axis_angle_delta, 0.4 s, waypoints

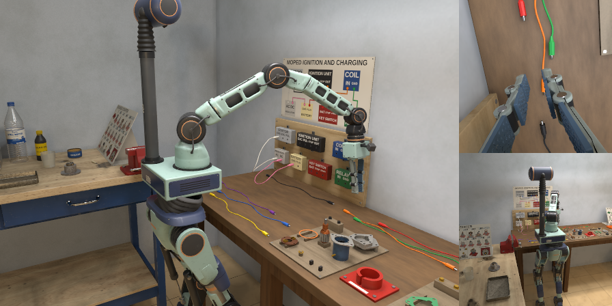R 594 -314 120, 0 -15 -99, -99 -11 1, 21. Base. Camera -521 -1186 599, 50 83 -25, 86 -52 0

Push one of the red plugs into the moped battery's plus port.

position: 0.9 -9.8 -3.3; rotation: -0.50 -0.17 0.85 3.7
base: 0.0 0.0 0.0
